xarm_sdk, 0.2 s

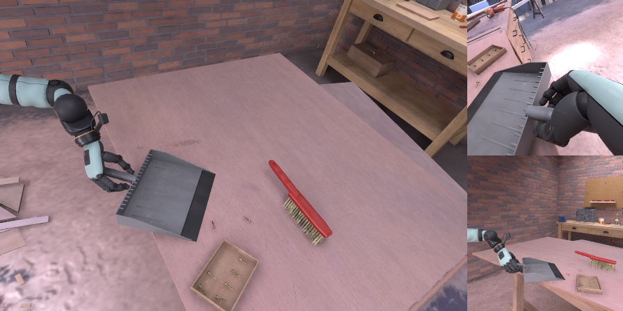R 544 -395 859, 68 -29 -68, -60 -75 -28, 28, tips 15 25 124, 23 72 125, 5 65 126, -12 63 122, -32 64 109. Base. Camera 464 -934 1536, 44 53 -72, 85 -51 15
arm.set_servo_cartesian([544.4, -395.0, 859.2, -157.8, -43.0, -54.4])
arm.set_gripper_position(252)
arm.move_thumb(15.2, 25.0, 124.0)
arm.move_index(22.7, 72.2, 125.5)
arm.move_middle(5.0, 64.7, 125.6)
arm.move_ring(-12.2, 63.4, 122.0)
arm.move_little(-31.6, 63.9, 109.3)
base.move(0.0, 0.0, 0.0)

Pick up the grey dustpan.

arm.set_servo_cartesian([544.5, -394.9, 859.3, -157.8, -43.1, -54.5])
arm.set_gripper_position(414)
arm.move_thumb(15.2, 16.0, 124.0)
arm.move_index(23.7, 82.2, 125.5)
arm.move_middle(5.0, 77.7, 125.6)
arm.move_ring(-13.2, 76.4, 122.0)
arm.move_little(-33.6, 74.9, 109.3)
base.move(0.1, -0.1, 0.0)
